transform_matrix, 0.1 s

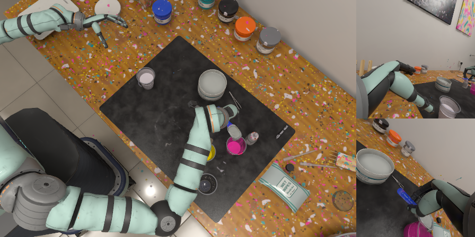R 621 -373 879, 1 -1 -100, 97 -22 1, 11, tips 13 28 104, 18 51 105, 3 51 105. L 549 99 936, 10 -89 -45, -96 3 -28, 81, tips 13 10 103, 18 -89 104, 3 -89 105. Camera 304 -476 1808, 21 22 -95, 72 -70 -1
right matrix: 0.222 0.975 0.008 0.621 0.975 -0.222 -0.014 -0.373 -0.012 0.011 -1.000 0.879; gripper: 0.011; thumb: 0.013 0.028 0.104; index: 0.018 0.051 0.105; middle: 0.003 0.051 0.105
left matrix: -0.258 -0.961 0.101 0.549 -0.463 0.032 -0.886 0.099 0.848 -0.275 -0.453 0.936; gripper: 0.081; thumb: 0.013 0.010 0.103; index: 0.018 -0.089 0.104; middle: 0.003 -0.089 0.105

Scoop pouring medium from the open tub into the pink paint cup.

right matrix: 0.223 0.975 0.003 0.610 0.975 -0.223 -0.013 -0.393 -0.012 0.006 -1.000 0.880; gripper: 0.000; thumb: 0.014 0.044 0.098; index: 0.017 0.040 0.102; middle: 0.003 0.045 0.102
left matrix: -0.257 -0.961 0.101 0.549 -0.464 0.031 -0.885 0.099 0.848 -0.275 -0.454 0.936
